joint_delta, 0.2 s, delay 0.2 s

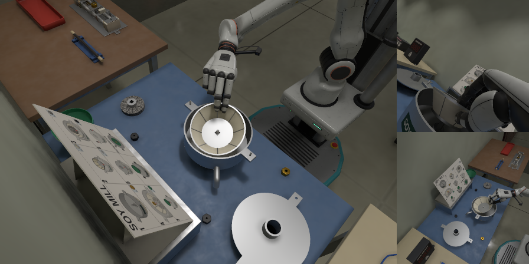R joints 43 11 120 59 88 -152, 576 -118 174, 47 40 -78, 63 46 62, 0, tips 21 58 176, 33 76 179, 8 78 178, -15 61 79, -32 59 72. Torso joints 344. Base. Camera 1032 284 888, -37 -42 -83, -78 62 4

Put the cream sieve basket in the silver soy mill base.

R473485481438405611500t505521493i497486495m499488494r500500500l501500500 B500500500
